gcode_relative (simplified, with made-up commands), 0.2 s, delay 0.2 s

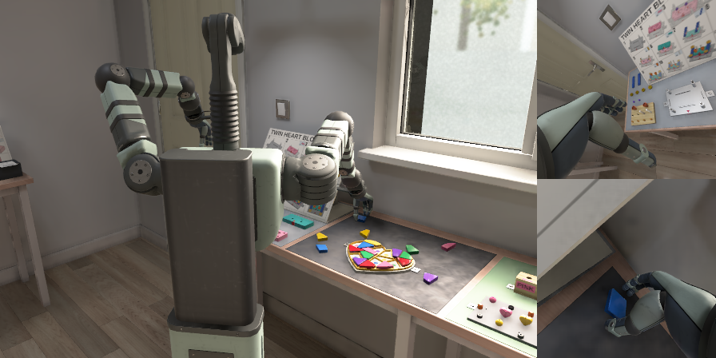R 630 -363 20, -1 0 -100, 81 -58 0, 54, tips 12 7 104, 20 74 106, 5 73 105, -8 34 55. L 524 203 307, 0 0 -100, -100 0 0, 81, tips 13 10 103, 18 -89 104, 3 -89 105, -11 -90 102. Base. Camera -914 -262 661, 94 16 -31, 16 -99 -2

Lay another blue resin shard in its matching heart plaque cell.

T1 G91 G1 X0.0 Y0.0 Z0.0 A0.0 B0.0 C0.0 S23.9
T1 M100 (thumb) 0.0 2.4 0.0
T1 M100 (index) 0.0 -4.9 0.0
T1 M100 (middle) 0.0 -3.7 0.0
